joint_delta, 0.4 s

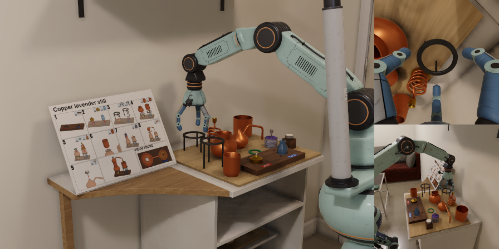R joints -10 44 63 -1 64 7, 607 112 110, -1 1 -100, 100 7 0, 99, tips 0 -58 147, 50 29 147, -50 29 147. Torso joints 256. Base. Camera -761 1359 640, 72 -64 -27, -66 -75 0

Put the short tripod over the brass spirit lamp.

R500518510500471500491t500504500i497498500m503498500 B500500500
